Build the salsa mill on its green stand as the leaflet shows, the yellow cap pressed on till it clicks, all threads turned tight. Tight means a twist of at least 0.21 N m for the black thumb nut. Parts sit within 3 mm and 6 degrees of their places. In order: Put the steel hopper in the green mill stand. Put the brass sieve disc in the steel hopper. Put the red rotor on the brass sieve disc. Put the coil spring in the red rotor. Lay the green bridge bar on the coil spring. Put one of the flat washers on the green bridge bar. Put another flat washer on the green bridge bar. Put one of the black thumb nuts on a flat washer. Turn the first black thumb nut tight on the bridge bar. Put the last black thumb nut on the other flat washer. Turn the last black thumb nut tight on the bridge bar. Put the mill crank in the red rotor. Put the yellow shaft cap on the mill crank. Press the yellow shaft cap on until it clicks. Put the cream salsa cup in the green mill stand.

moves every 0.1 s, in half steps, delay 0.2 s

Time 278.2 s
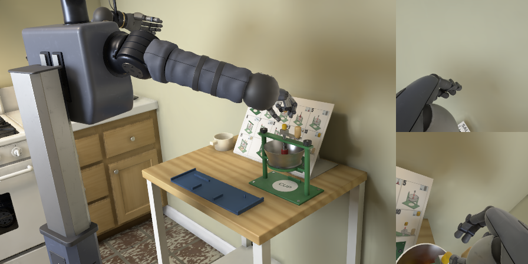C519 R564605572533594508594467498026t515527624i524568626m506568626r490540566l479539559e532561488 L457522653598519499502484401096t515512623i521394624m504394625r487393622l472396602e364568656

Rt547551469i502562479m499563492r494547553l492521540
Rt522559457i501551475m498569474r490592535l482564538
Rt497549461r492592505l478577515
Rt490527477i500511490r499558483l487563487
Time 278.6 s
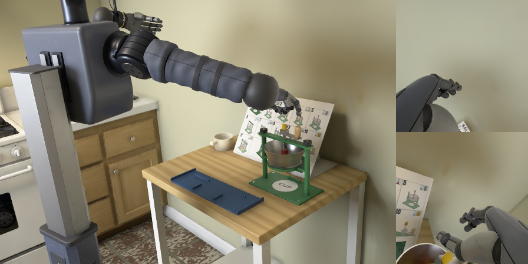C519 R564605572533594508594467498042t568564605i526622615m506619626r485560612l477545588e532561488 L457522653598519499502484401096t515512623i521394624m504394625r487393622l472396602e364568656

Rt493509494i499500500m499504496l495527484
Rt498493506i493478517m499483512r501496503l501507494
Rt493479513i490445527m499430519r503456516l503481512
Rt482466512i493420521m501400487r506413497l512439511
